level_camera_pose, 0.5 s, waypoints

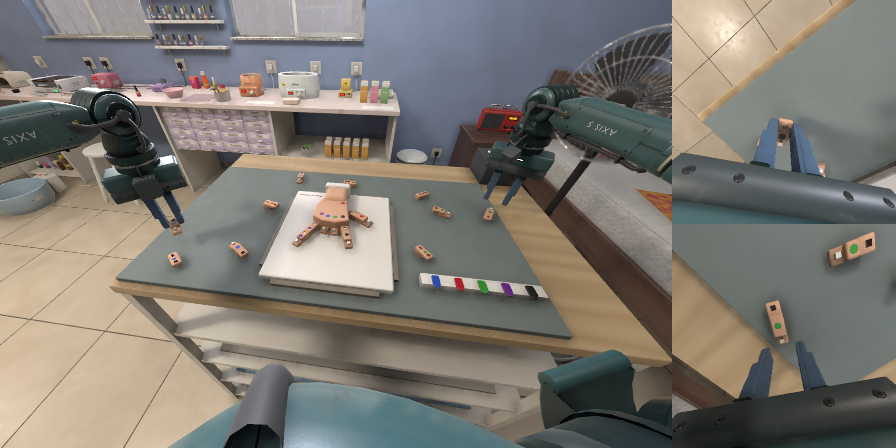R 395 324 476, -1 100 0, -80 -1 60, 30. L -342 311 374, 0 100 0, 84 0 55, 16. Base. Head -14 41. Camera 381, 0 65 76, 100 0 0
R599581369499600500420499560030 L415578344500600500584500555016 B500500500 E500500

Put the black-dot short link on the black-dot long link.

L460573338500600500593500536000
